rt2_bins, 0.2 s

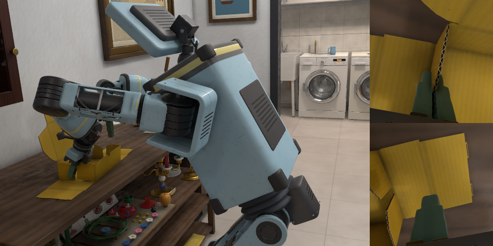R 587 -191 894, -1 -1 -100, 14 -99 1, 0. L 566 116 830, 47 4 -88, 9 -100 0, 2. Base. Camera -366 1176 1344, 39 -89 -25, -92 -39 -5

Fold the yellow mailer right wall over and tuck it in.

0 136 91 113 128 129 128 255 128 128 128 128 128 128 255 128 128 128
